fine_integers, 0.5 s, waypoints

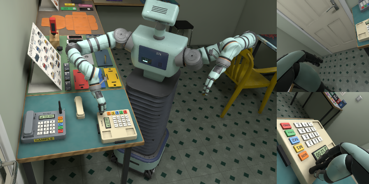R 520 -125 64, 1 -1 -100, 60 80 0, 6, tips 11 29 105, 21 50 106, 5 46 104. L 377 359 313, 0 0 -100, -98 19 0, 81, tips 13 10 103, 18 -89 104, 3 -90 105. Base. Camera 1342 328 933, -75 -24 -61, -38 92 11
51999,-12463,6408,9824,29762,-76,620,1113,2918,10452,2055,5025,10583,460,4571,10439,37746,35942,31307,-19907,24251,-6,8060,1269,1032,10331,1778,-8905,10425,343,-8954,10525,0,0,0

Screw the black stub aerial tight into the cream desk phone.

52154,-12490,6410,3158,31274,2,1757,1206,2255,10355,2074,5834,10491,462,5420,10439,37792,36012,31267,-19916,24256,-9,8060,1268,1032,10331,1783,-8904,10426,343,-8954,10525,-5,-3,-1
